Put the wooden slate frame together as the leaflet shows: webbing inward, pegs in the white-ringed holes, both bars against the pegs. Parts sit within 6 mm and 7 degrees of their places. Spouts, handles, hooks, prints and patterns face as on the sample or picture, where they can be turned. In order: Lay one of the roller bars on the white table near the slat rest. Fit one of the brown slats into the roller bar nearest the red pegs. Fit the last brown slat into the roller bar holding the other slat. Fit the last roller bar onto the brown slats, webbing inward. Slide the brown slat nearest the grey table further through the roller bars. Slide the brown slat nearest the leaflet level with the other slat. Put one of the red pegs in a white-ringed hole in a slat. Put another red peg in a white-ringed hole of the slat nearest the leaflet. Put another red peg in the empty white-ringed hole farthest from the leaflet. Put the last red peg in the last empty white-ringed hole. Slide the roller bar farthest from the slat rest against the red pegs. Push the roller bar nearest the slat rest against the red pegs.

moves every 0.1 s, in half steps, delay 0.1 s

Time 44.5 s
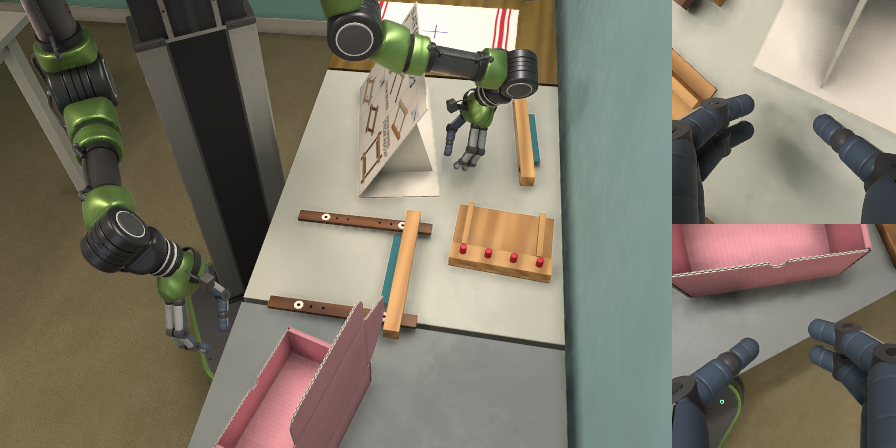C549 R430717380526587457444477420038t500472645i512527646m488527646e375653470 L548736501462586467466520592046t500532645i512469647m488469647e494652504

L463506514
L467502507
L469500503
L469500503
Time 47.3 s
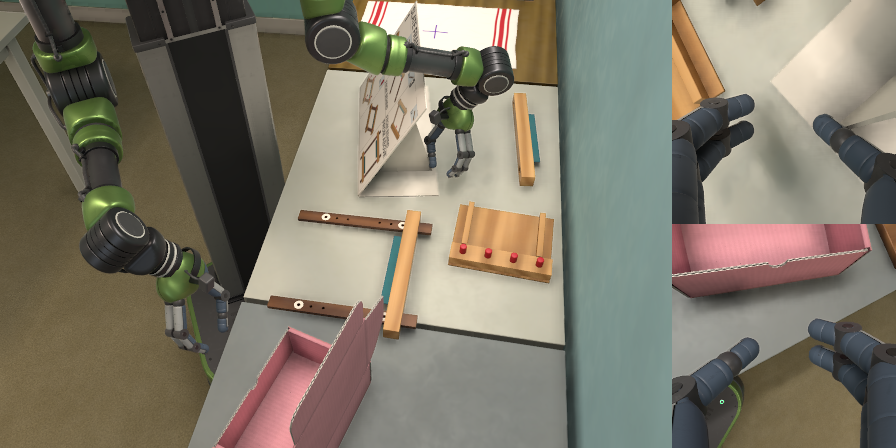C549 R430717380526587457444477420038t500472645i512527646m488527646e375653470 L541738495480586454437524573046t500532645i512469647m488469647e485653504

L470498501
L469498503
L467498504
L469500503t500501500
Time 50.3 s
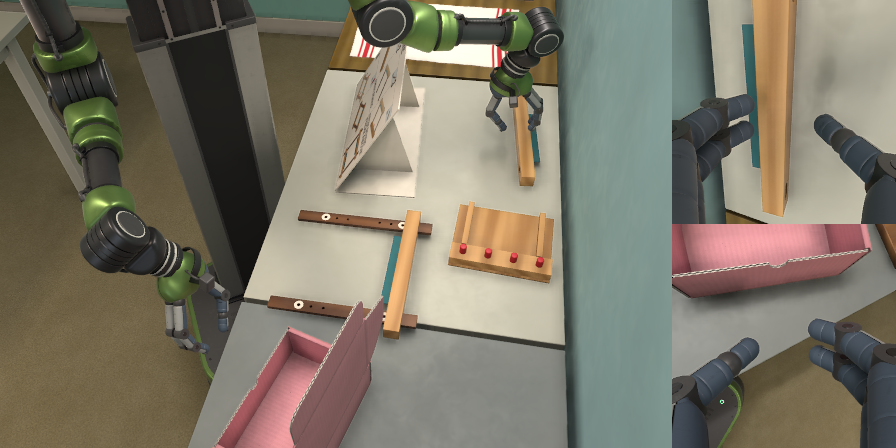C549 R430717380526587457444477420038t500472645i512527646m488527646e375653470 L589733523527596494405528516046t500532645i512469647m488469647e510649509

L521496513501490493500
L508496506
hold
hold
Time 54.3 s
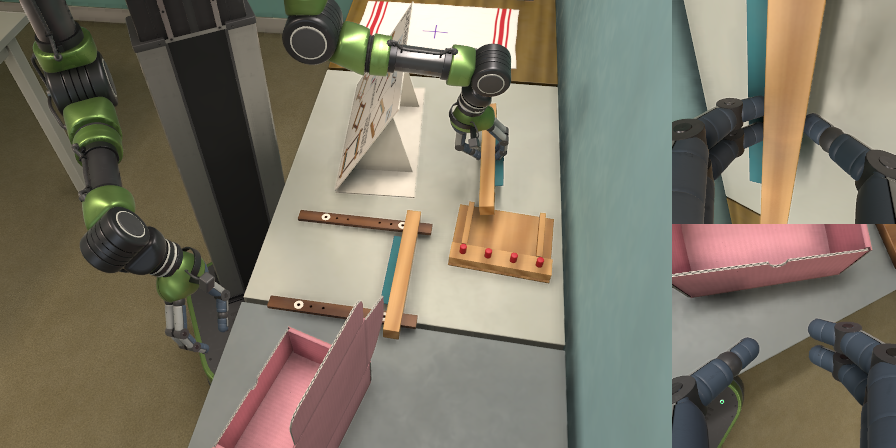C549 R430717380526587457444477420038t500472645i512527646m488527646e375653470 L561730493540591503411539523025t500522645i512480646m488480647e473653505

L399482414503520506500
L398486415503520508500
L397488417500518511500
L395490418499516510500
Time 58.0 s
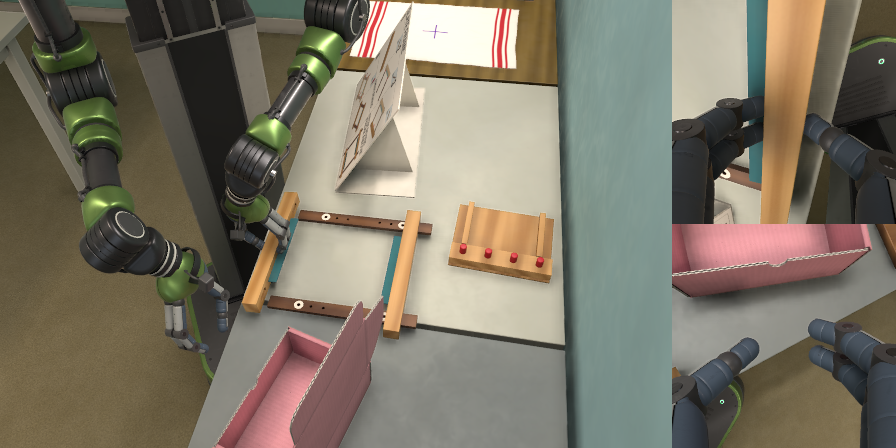C549 R430717380526587457444478420038t500472645i512527646m488527646e375653470 L448739445530595493407530522025t500522645i512480646m488480647e488652516

L501516504
L501516504
L500512503
L500510503t500489497i500508497m500509497
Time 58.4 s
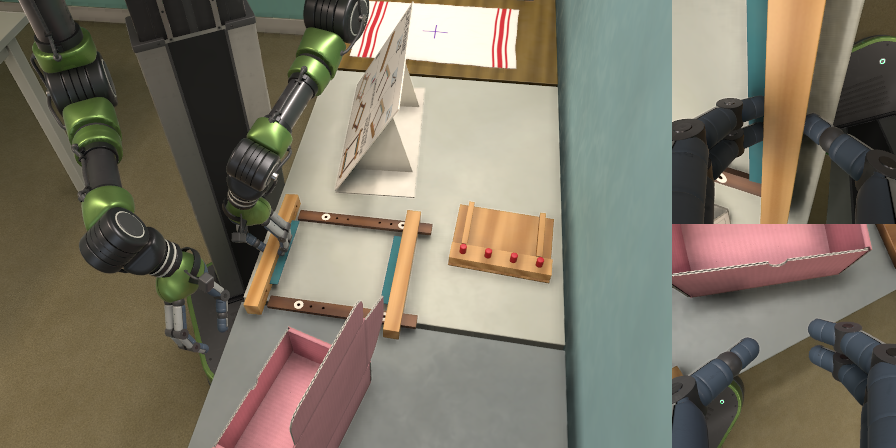C549 R430717380526587457444478420038t500472645i512527646m488527646e375653470 L448742446530595494407530521025t500522645i512480646m488480647e487652516

Lt500496499i500503499m500503499
Lt500501500i500499500m500499500
Lt500503500i500499500m500499500
Lt500504500i500498500m500498500
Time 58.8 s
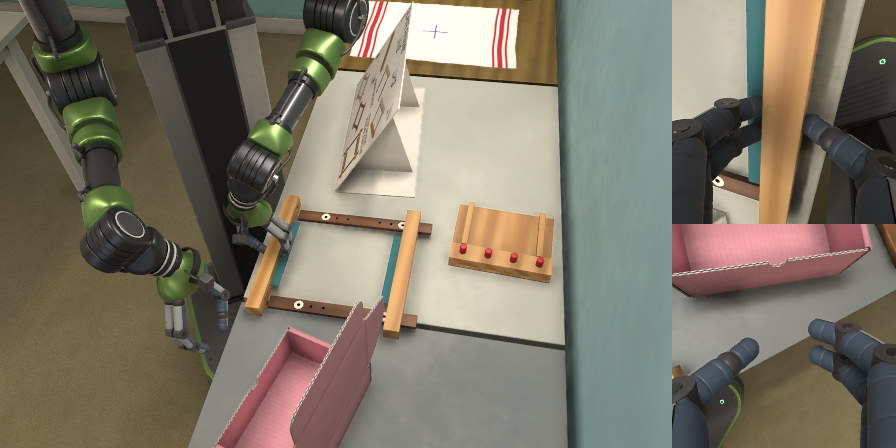C549 R430717380526587457444478420038t500472645i512527646m488527646e375653470 L448743446530595493407530521029t500523645i512477647m488478647e487652515

Lt500505500i500497500m500497500
Lt500508501i500492500m500491500
Lt500505501m500493500
hold
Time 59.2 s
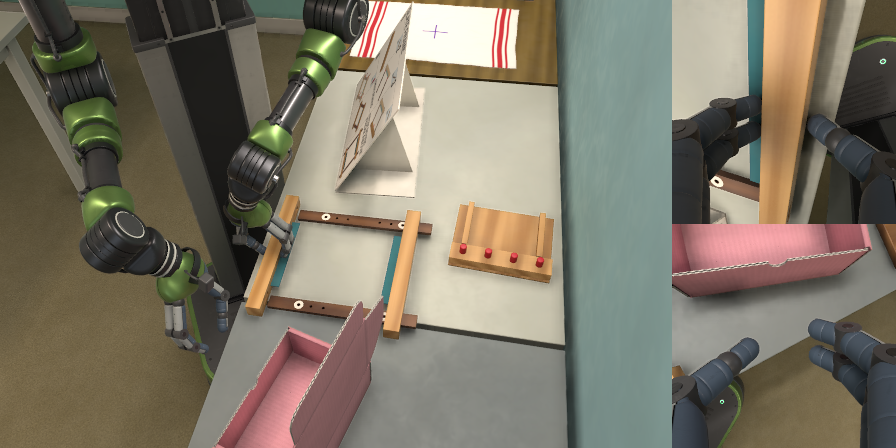C549 R430717380526587457444478420038t500472645i512527646m488527646e375653470 L448743446530595493407530521041t500530645i512472647m488472647e487652515

Lt500501500
hold
hold
R508494508503498503500 L501484501t500491500i500509500m500509500
R521490518503496506500 L504468504501502499500t500498499i500502499m500502499
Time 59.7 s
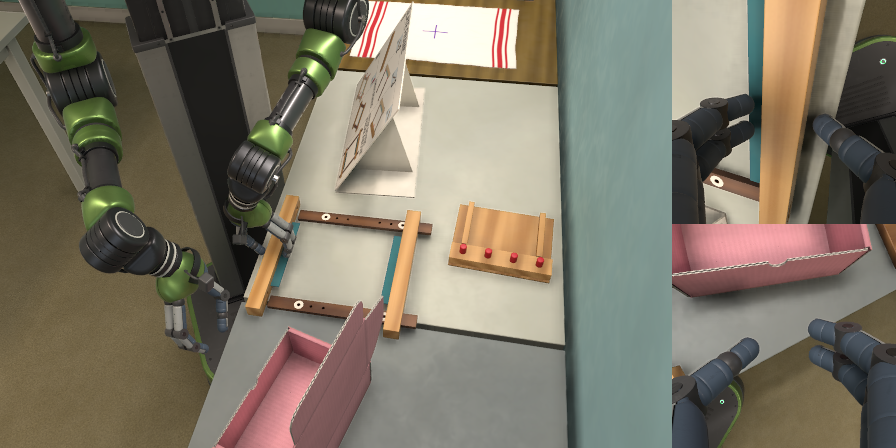C549 R430717380526587458445478420038t500472645i512527646m488527646e375653470 L448743446530595493407530522042t500530646i512471647m488471647e487652516

R545488534508492511500 L525448517506514497500t500493498i500506499m500506498
R568490551513488516500 L551438531510528496500t500495500i500505500m500506500
R589496564517484517500 L583444538511540494500t500501501i500504501m500504501
R598504572521484518500 L608458539513544493500i500504501m500503501
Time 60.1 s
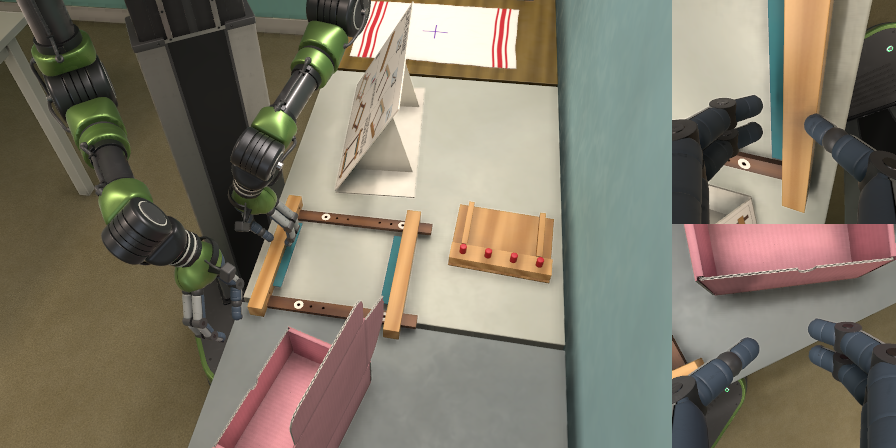C549 R440716388521591465451479415038t500472645i512527646m488527646e376653466 L456733449530595493412531535030t500524645i512477647m488478647e489651522

R602512573521482518500 L623474535513546490500t500498500i500501500m500501500
R600522575523482520500 L629482532514546489500t500490497i500505498m500505498
R599534573524480518500 L633486531516546487500t500496500i500503500m500503500
R595548569523480517500 L634488530516546487500t500499500i500502500m500502500
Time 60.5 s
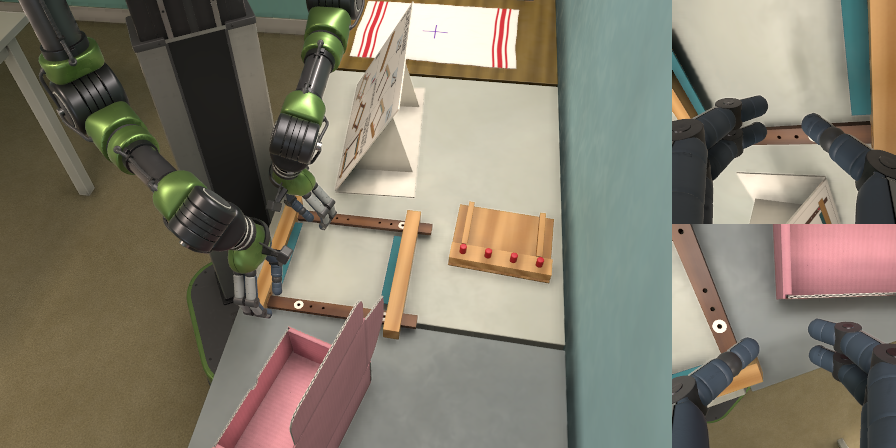C549 R458719400513597479463485408038t500472645i512527646m488527646e384653458 L478730455533594492426531560022t500520644i512481646m488481646e485649531

R582564559524480516500 L636490528517546486500t500495499i500506499m500506499
R567574549523482514500 L636490528517544486500t500498500i500502500m500502500
R544570535518486510500 L636490528518544487500t500494499i500505499m500505499
R525558523513490507500 L634490530518544487500t500502501i500497501m500497501
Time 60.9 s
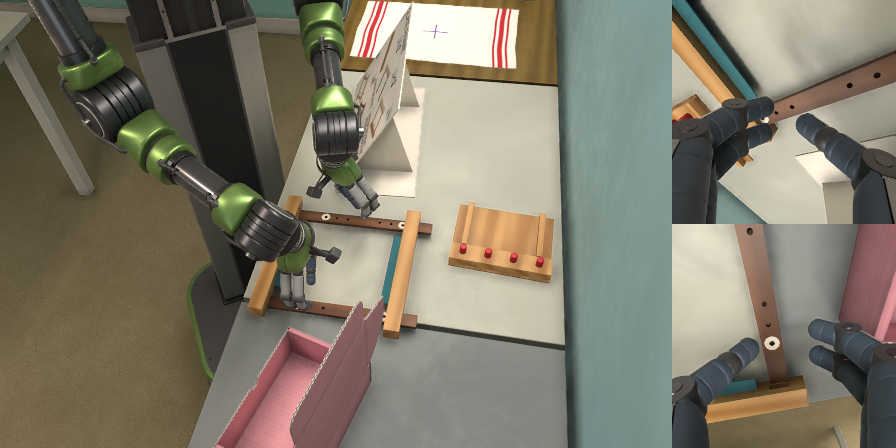C549 R470731410505600493474494404038t500472645i512527646m488527646e398649449 L501728459537593491447529580016t500518644i512484646m488485646e475649532

R510538510507494504500 L634488530520544486500
R501522504506496503500 L632486532520544486500
L632486532523544486500
R499502501 L629486532523544486500
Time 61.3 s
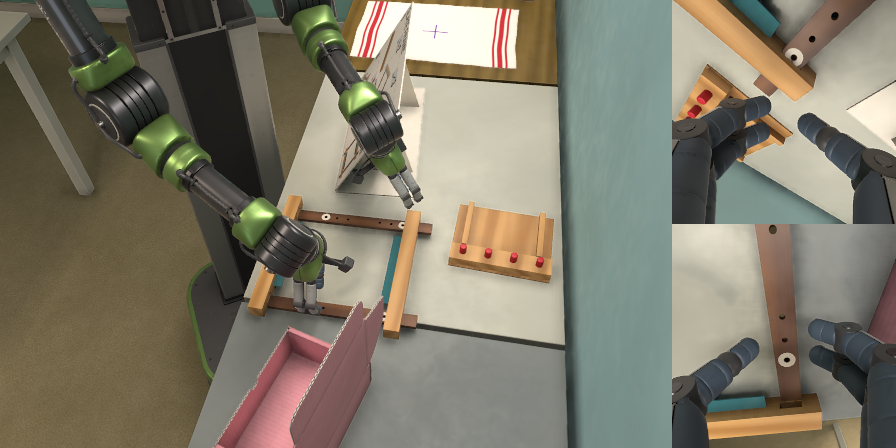C549 R472737411503600497477498403038t500472645i512527646m488527646e403647445 L524726465540591491472521594021t500520645i512481647m488482647e468650527

L629484532523544486500
L622484534521542487500
L605484531520536489500
L581488524516528490500
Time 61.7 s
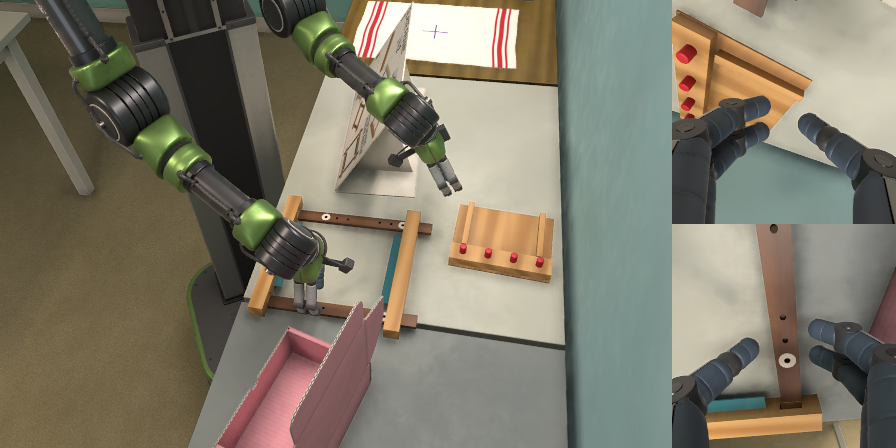C549 R472737411503600497477498403038t500472645i512527646m488527646e403647445 L543724470543590492494512599021t500520645i512481647m488482647e466651521

L552492516510520493500
L533494507506512494500
hold
hold
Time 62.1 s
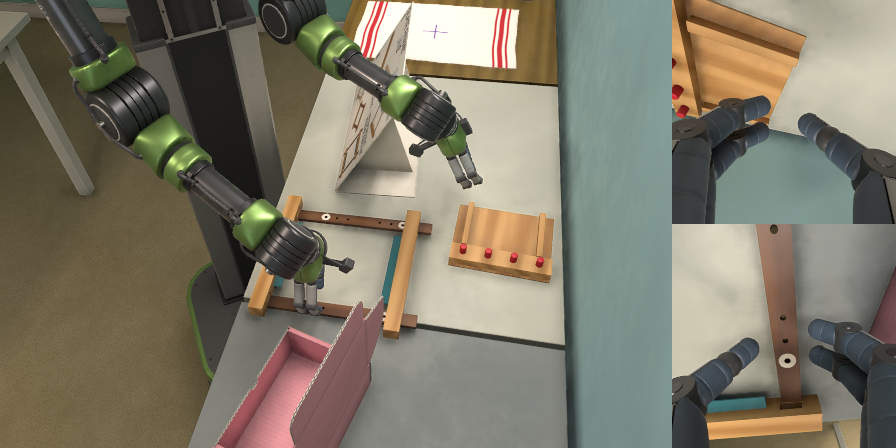C549 R472737411503600497477498403038t500472645i512527646m488527646e403647445 L553722472545589492506506600021t500520645i512481647m488482647e466651518

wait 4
L497498500
hold
hold
R499508501
R497520500499500499500
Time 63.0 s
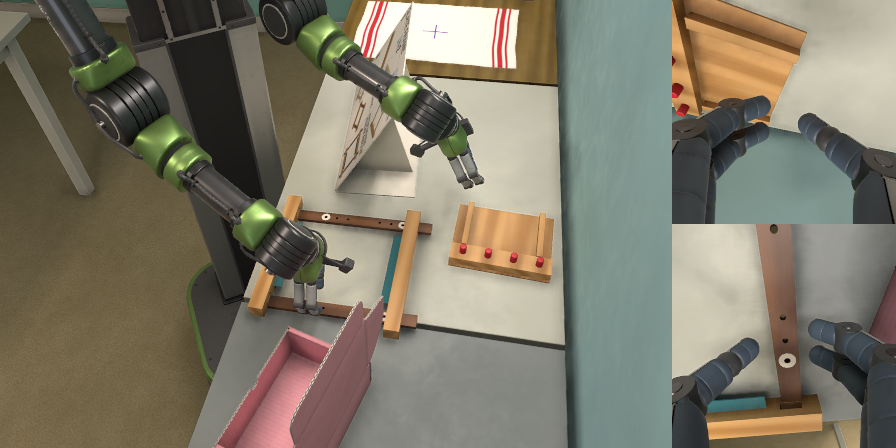C549 R472737411503600497477498403038t500472645i512527646m488527646e404647445 L553722472545589492506506600021t500520645i512481647m488482647e466651517

R499532499
R497540500
R499536501
R499530501t500504500i500496500m500496500
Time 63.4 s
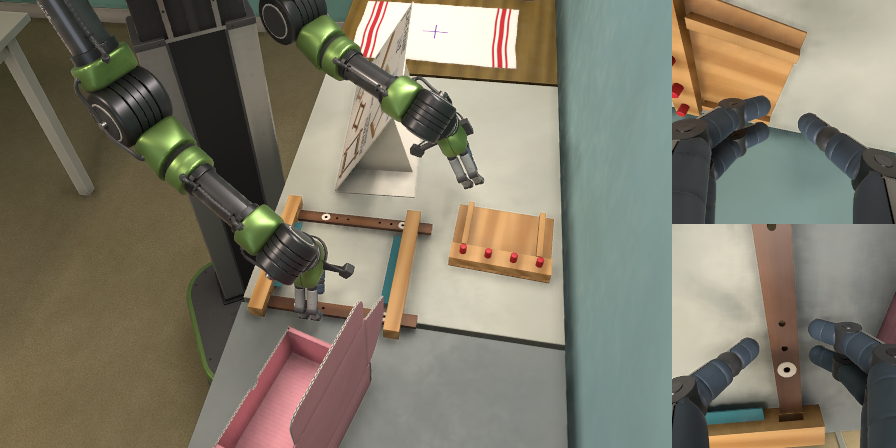C549 R472742411504600497477498403038t500472645i512527646m488527646e406645443 L553722472545589492506506600021t500520645i512481647m488482647e466651517

R499520501t500505500i500495500m500495500
R499512501
R499506501t500505500i500495500m500495500
Rt500504500i500495500m500495500
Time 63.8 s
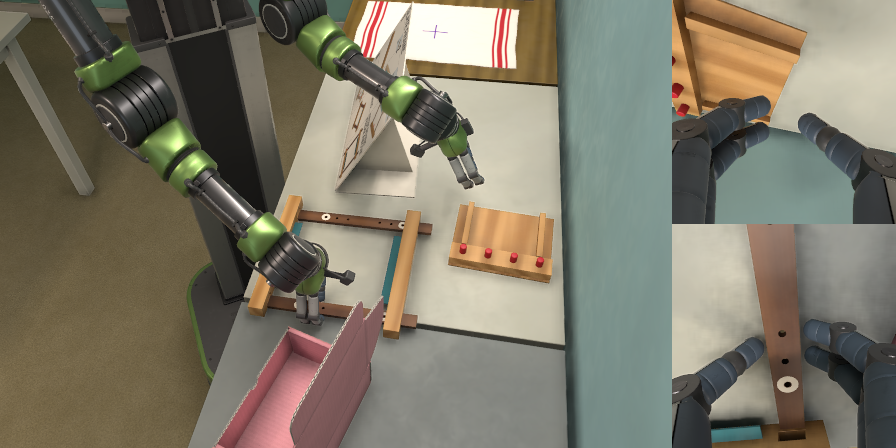C549 R472746411504600497477498403029t500476645i512522646m488522646e408644441 L553722472545589492506506600021t500520645i512481647m488482647e466651517

Rt500504500i500495500m500495500
Rt500505500i500495500m500495500
Rt500499500i500501500m500498500
R497502497t500505499i500497499m500497499
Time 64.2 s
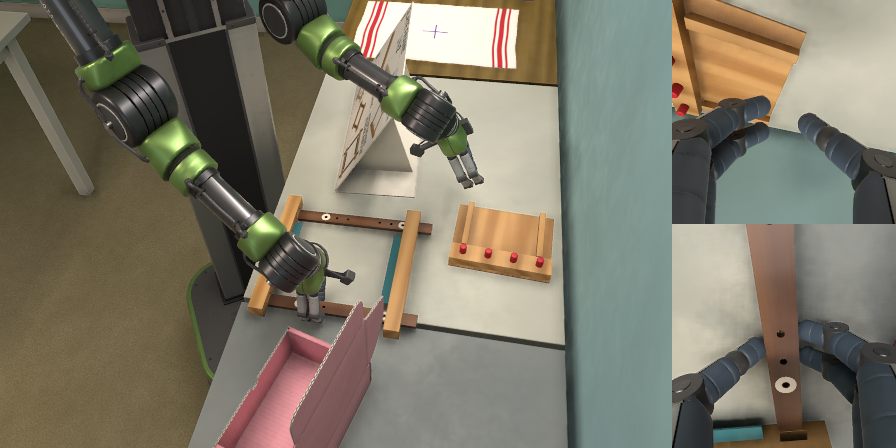C549 R472746411504600497477498403023t500478646i512518647m488518647e408644441 L553722472545589492506506600021t500520645i512481647m488482647e466651517

R500500497497498503500t500510497i500493498m500494498
R500496497499498507500t500514495i500490497m500491497
R501494499
R501492499500498506500t500513496i500490497m500490497
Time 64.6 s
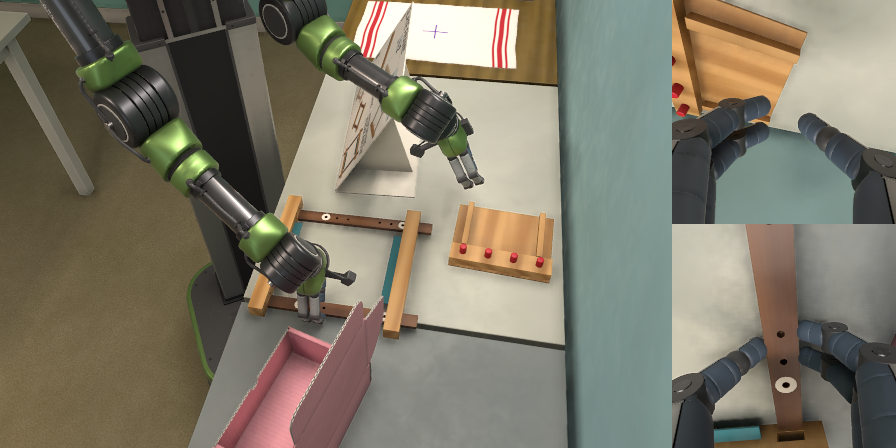C549 R472746410501600497478497402021t500480645i512518647m488518647e410643440 L553722472545589492506505600021t500520645i512481647m488482647e466651517

Rt500512496m500490496
hold
hold
hold
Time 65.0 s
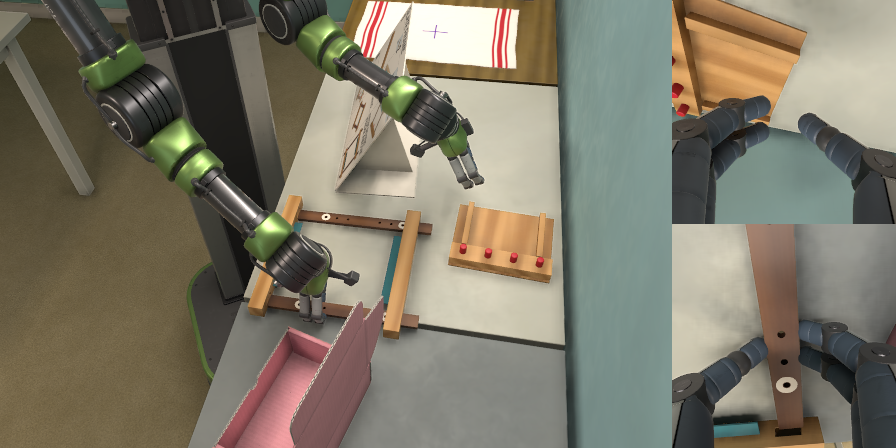C549 R472745410500600497479497402021t500480645i512518647m488518646e411643440 L553722472545589492506506600021t500520645i512481647m488482647e466651517

hold
R497498503500502503500
R499496504
R499496504500502503500
R500496503500502503500
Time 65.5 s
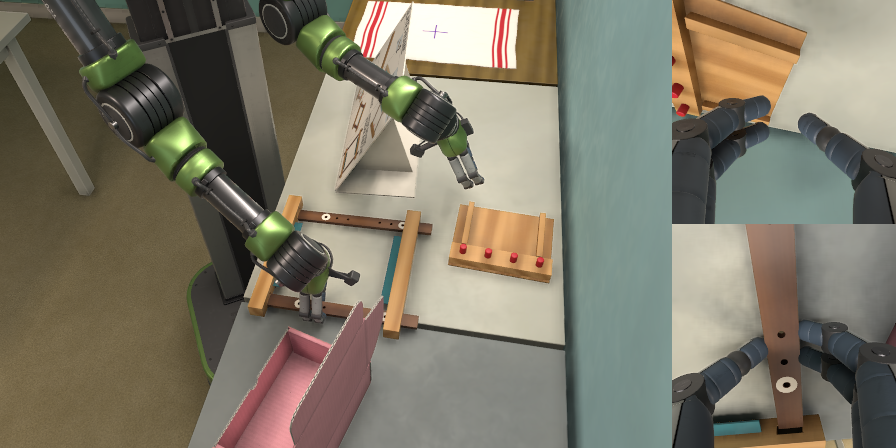C549 R472745410498600497478497402021t500480645i512518647m488518646e411643440 L553722472545589492506506600021t500520645i512481647m488482647e466651517

R499498501
hold
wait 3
R494498503
R492498503
